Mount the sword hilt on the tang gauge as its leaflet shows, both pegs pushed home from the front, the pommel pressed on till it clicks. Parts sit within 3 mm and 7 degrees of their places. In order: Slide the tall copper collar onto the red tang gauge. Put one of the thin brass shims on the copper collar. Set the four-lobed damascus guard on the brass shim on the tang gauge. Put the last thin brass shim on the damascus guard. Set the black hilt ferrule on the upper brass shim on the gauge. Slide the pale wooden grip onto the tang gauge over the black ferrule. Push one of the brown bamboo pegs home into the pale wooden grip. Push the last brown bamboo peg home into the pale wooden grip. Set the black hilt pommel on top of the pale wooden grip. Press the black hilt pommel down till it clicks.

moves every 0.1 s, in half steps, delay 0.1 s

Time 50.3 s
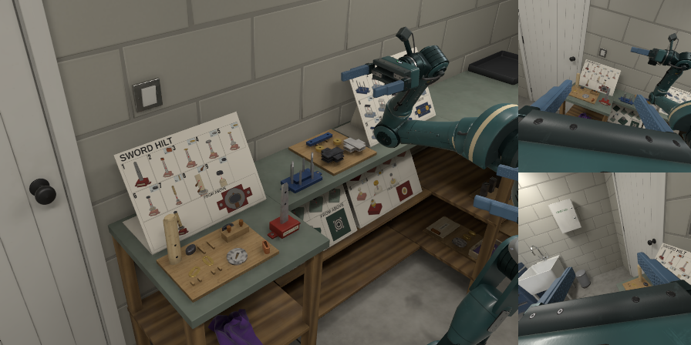C533 R555614514411507455455504589110e596675575 L601628436424506565565498576110e673656339

hold
B501501498
B505503492
B510506484
B515510476
B519513469
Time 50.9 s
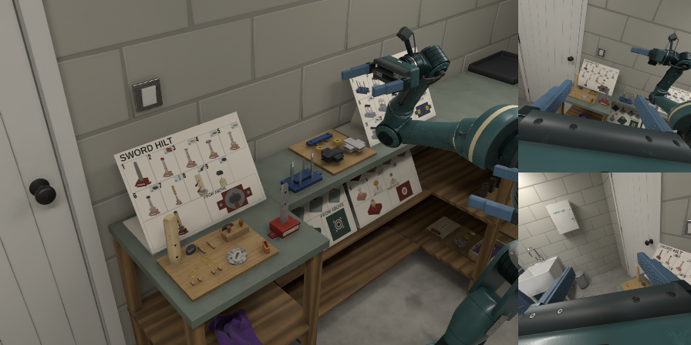C533 R555614515410507458458504591110e598675575 L598628436426506567567498574110e669656337

B524515462
B528518455
B532520449
B536522442
B540523437
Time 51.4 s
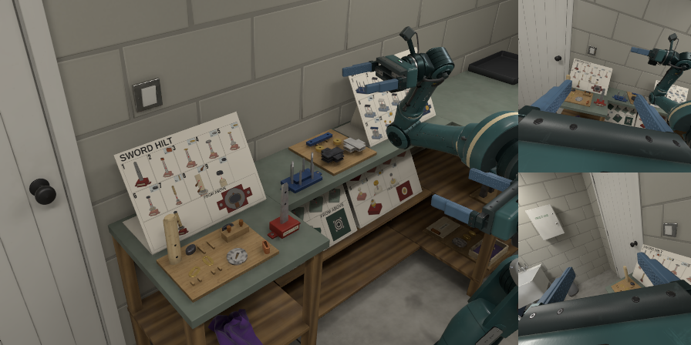C533 R554614521404507474474504596110e605676572 L583628435438506579579498562110e639656327

B543525433
B546527428
B548529424
B550529421
B551530419
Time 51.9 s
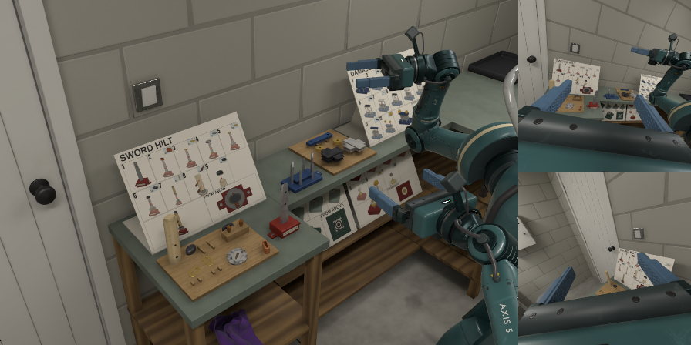C533 R554614530400507500501504600110e617676566 L559628439462506592592498538110e586656320

B552530418
B553530417
B552530418
B552530418
B551530419
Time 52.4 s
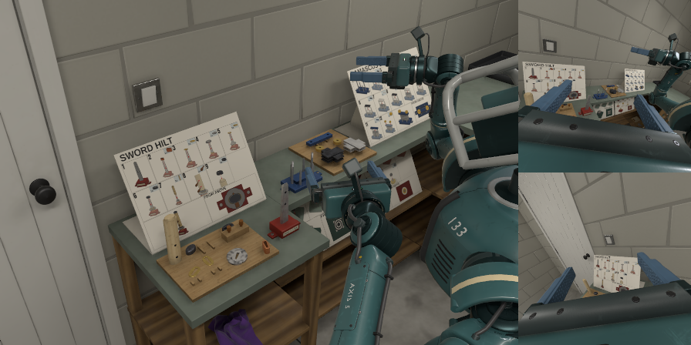C533 R557614541405507531532504595110e628676555 L534628453492506600600498508110e523656331

B549528422
B547527426
B545526430
B541525434
B538523439
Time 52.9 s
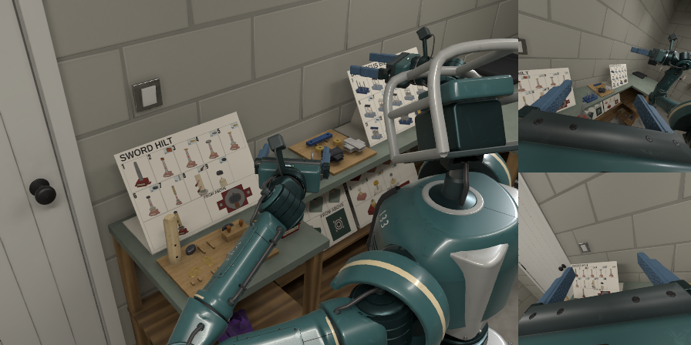C533 R563614549418507557557504582110e636676543 L516628471521506598598497479110e469656359

B535522444
B531519451
B527517457
B522514464
B517512471
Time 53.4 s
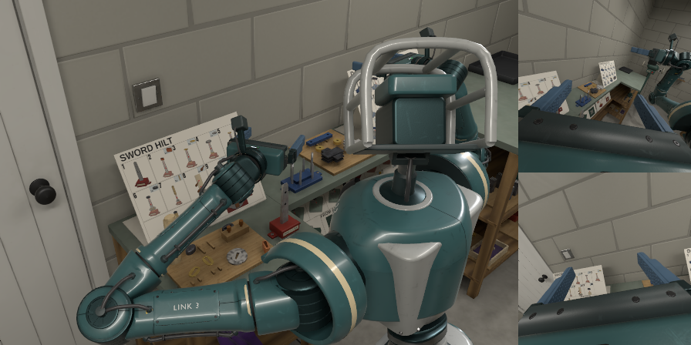C533 R568614554430507571572504569110e638676533 L507628486539506592592497461110e438656386

B513508479
B508505486
hold
hold
hold
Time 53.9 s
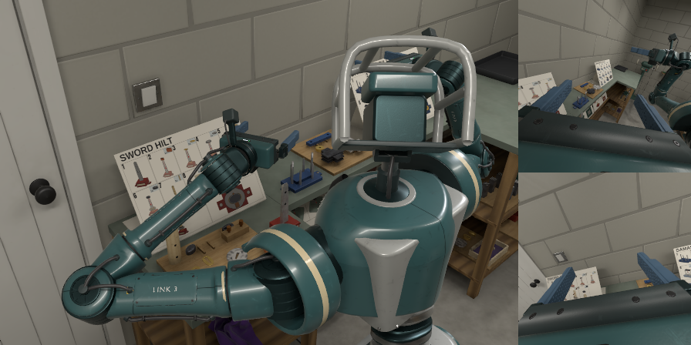C533 R570614555435507575576504565110e639675529 L505628491545506589590497456110e429656397

hold
hold
E507500
E529502
E561504
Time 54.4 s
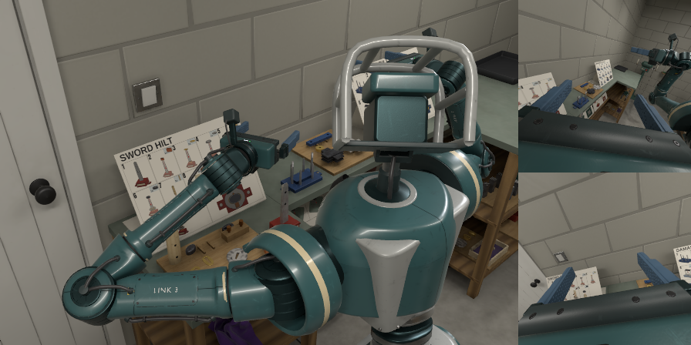C533 R570614555435507575576504565110e639675529 L505628491544506589590498456110e429656397

E591506
E607507
E605507
E583506
hold
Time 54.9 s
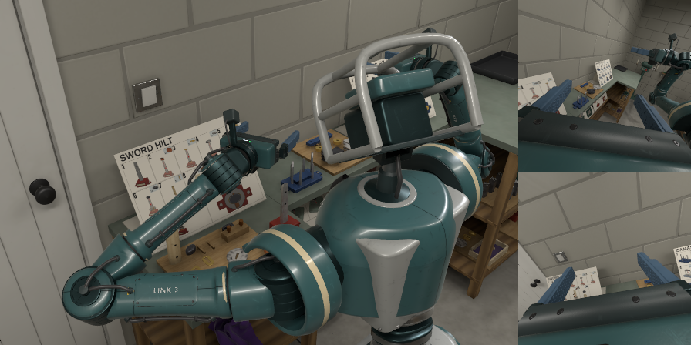C533 R570614555435507575576504565110e639675529 L505628491544506589590498456110e429656397

hold
hold
hold
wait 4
L500498500501500498500
L501492503503500495500
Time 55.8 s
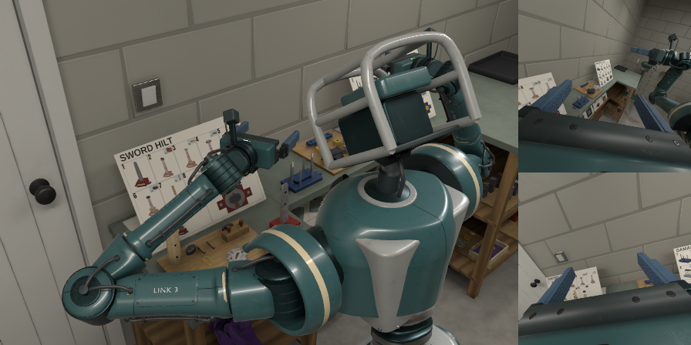C533 R570614555435507575576504565110e639675529 L505628491544506589590498456110e429656397

L501484505507500492500e499498502
L501476505509502489500e500494500
L502468504511504485500e501498503
L502462504513504482500e500504507
L505458503516508480500e500506507
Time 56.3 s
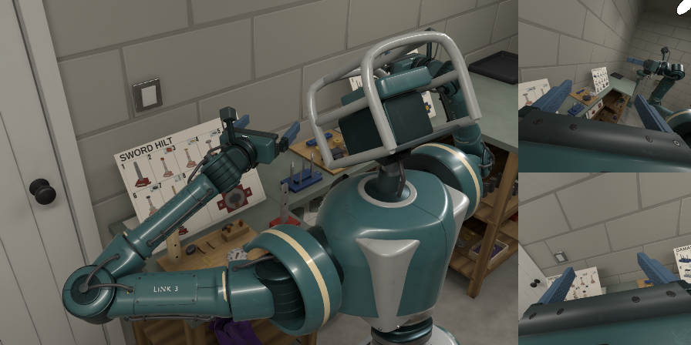C533 R570614555435507575576504565110e639676529 L506623492546497589588493454110e429656398

L509456501517512478500e500504507
L512456495517514478500e501504510
L518454489518518481500e500504512
L522460485517524482500e500506512
L525466480514530483500e499506509
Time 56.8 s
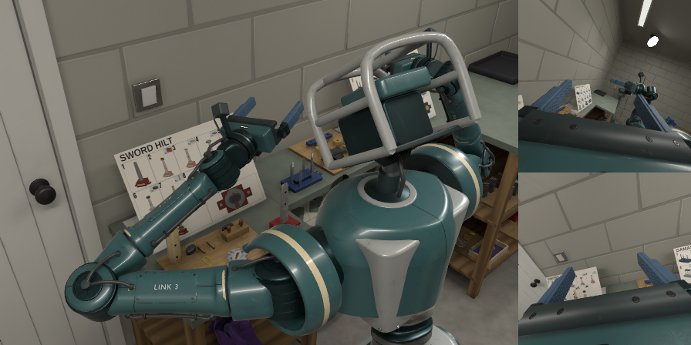C533 R570614555435507575576504565110e639675529 L509611491553474580580484442110e429656400

L531478474511534488500e501504510
L538490471508536493500
L543504469503540499500e500500512
L543522469496542507500e503502515
L543544469489540515500e502504513
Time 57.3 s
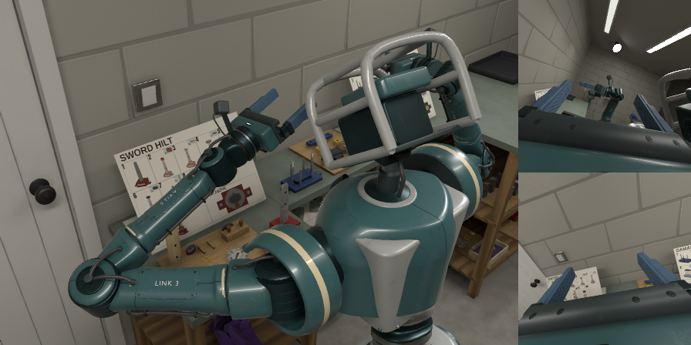C533 R570614555435507575576504565110e639676529 L518607484573462557555484418110e429657404

L540564475480538523500e503504515
L533578482474534529500e503504518
L524598491467526537500e503504515
L513612498462518542500e500504512
L499620506455508546500e502498513
